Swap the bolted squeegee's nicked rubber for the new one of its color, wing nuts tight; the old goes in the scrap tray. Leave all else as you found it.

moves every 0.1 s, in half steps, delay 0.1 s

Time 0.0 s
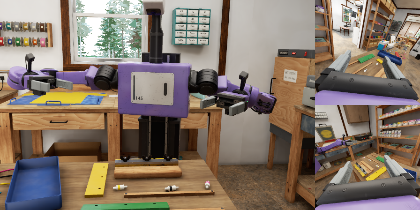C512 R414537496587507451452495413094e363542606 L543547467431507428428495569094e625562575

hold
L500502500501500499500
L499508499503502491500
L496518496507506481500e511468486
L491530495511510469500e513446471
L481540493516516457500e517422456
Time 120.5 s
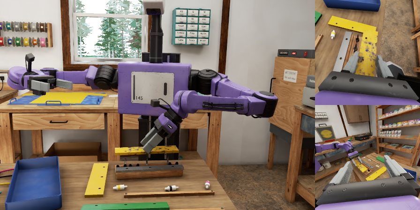C512 R414537496587507451452495413094e363541606 L487586486434574490485500599051e602554520

L500434500
L500458500
hold
L500492500
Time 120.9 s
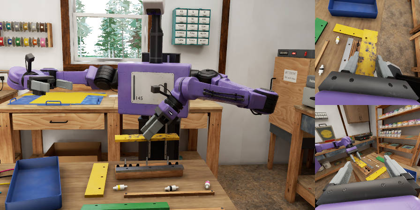C512 R413537496587507451452495413094e363541606 L487576486434574490485500599051e602550519

hold
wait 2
B500500494
B500500482
B500500469
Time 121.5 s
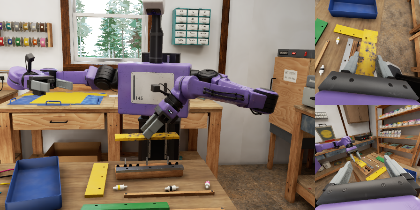C512 R413537496587507451451495413094e363541607 L487575486434574490485500599051e601550518

R497500503 L496498502 B500500457
B500500447
R497500503 B500500438
L499500501 B500500431
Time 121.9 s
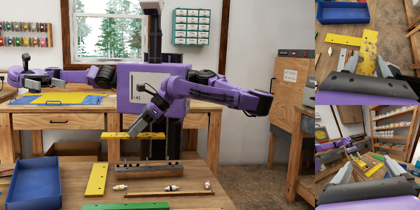C512 R401537507580507441441495419094e364541623 L472575488433574498497500600051e590550506

B500500426
B500500423
R500498503 B500500422
B500500424
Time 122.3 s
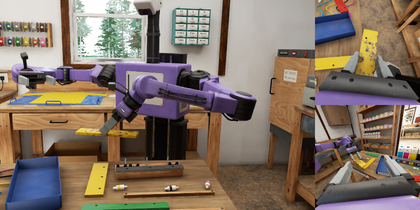C512 R382537531566507425425495434094e372541651 L448575496434574513519500598051e567550489

B500500427
B500500433
B500500440
R501500499 B500500449
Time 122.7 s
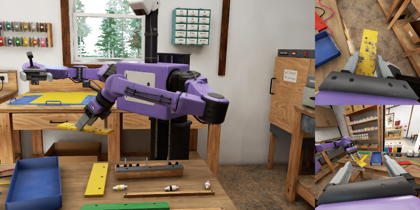C512 R369537558548507412413495452094e385542678 L426575510439574527540500592051e540550477

B500500460
B500500472
R501500496 L503498497 B500500484
hold
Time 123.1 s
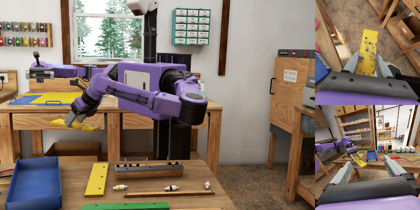C512 R365537575537507407407495463094e396542692 L415575520442574534551500586051e524550473

R501500496
hold
hold
hold
